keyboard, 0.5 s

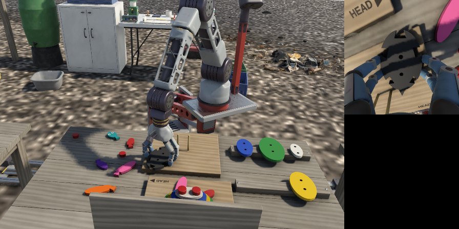R -34 714 932, 0 100 0, -90 0 44, 86, tips 18 -52 147, 18 50 146, -18 50 147, -18 -51 147. Camera 752, 1 49 87, 100 -2 0

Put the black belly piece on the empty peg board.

> d5 r57 w4 e4 x15 middle 0 1 0
